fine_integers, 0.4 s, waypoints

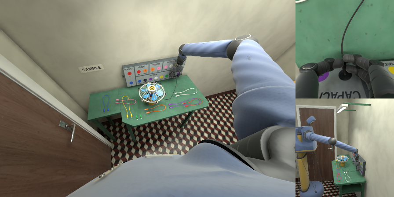R 947 -525 69, 14 -1 -99, 8 100 1, 0, tips 0 -14 159, 15 4 161, -15 14 162. Base. Head -12 53. Camera 131 -24 848, 59 -13 -80, -22 -98 0
94684,-52518,6888,1151,30027,3,46,0,-1400,15870,1517,410,16056,-1517,1382,16153,0,0,0,-2177,9177

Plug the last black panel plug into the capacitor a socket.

95937,-52474,6973,1160,30025,-7,0,0,-293,15264,1517,-391,15555,-1517,182,15553,2,3,4,-2173,9175
